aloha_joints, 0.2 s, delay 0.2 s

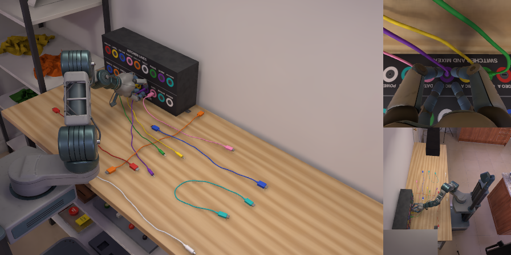R joints 43 -91 43 96 41 -4 -10, 709 153 76, 85 -3 -53, 40 70 59, 34, tips 0 -25 157, 25 0 157, 0 28 158, -26 0 158. Torso joints 575. Base. Camera -324 -940 1026, 63 48 -62, 64 -77 5
[0.744, -1.589, 0.746, 1.684, 0.709, -0.062, -0.169, 0.21, 0.000, -0.025, 0.157, 0.025, 0.000, 0.157, 0.000, 0.028, 0.158, -0.026, 0.000, 0.158, 0.575, 0.000, 0.000, 0.000]

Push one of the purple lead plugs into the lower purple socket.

[0.745, -1.588, 0.746, 1.684, 0.708, -0.062, -0.169, 0.14, 0.000, -0.020, 0.157, 0.021, 0.000, 0.157, 0.000, 0.021, 0.157, -0.021, 0.000, 0.157, 0.575, 0.000, 0.000, 0.000]
